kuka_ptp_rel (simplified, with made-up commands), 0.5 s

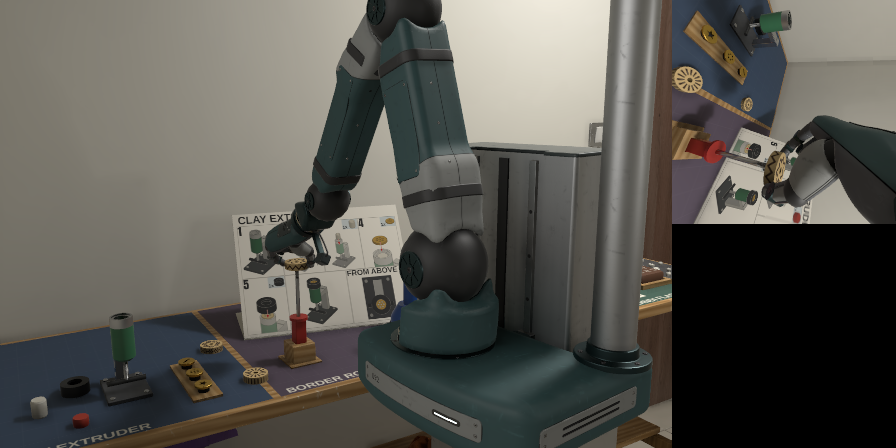R joints 94 8 140 -25 -61, 5 -481 1013, -56 -47 -68, 65 -76 0, 28, tips 15 16 125, 16 73 125, 6 45 63. Torso joints 634. Base. Camera 627 583 1328, -55 -81 -19, -82 57 -2

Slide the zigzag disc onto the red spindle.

PTP_REL {A1 0.00, A2 1.03, A3 0.24, A4 -1.28, A5 0.00}
GRIP(12.6)
